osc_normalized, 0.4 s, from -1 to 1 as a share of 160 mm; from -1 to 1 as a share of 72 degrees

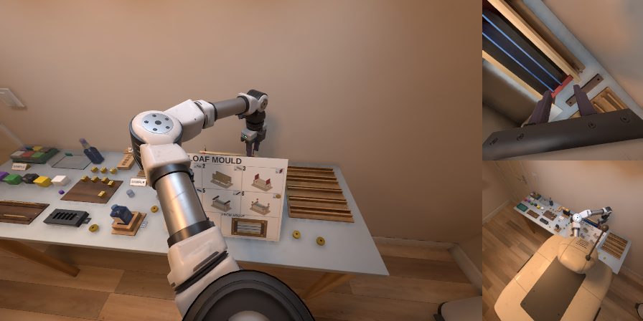R 819 13 1015, 0 1 -100, 83 -56 0, 42. Base. Camera 253 8 1486, 73 7 -68, 10 -100 0

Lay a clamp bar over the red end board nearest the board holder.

[0.008, -0.435, -0.227, 0.001, 0.006, -0.469, 0.24, 0.000, 0.000, 0.000]
